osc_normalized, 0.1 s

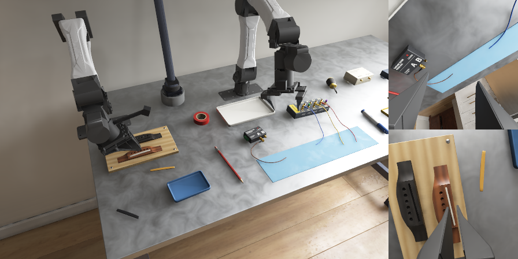R 274 -210 59, 11 32 -94, 99 2 12, 12. L 349 299 124, 38 -3 -93, 69 67 27, 75. Camera 903 -265 699, -68 27 -68, 38 93 0

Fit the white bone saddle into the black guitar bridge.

[-0.001, 0.000, -0.007, 0.002, 0.010, 0.001, 0.68, 0.000, 0.000, 0.000, 0.000, 0.000, 0.000, -1.00]
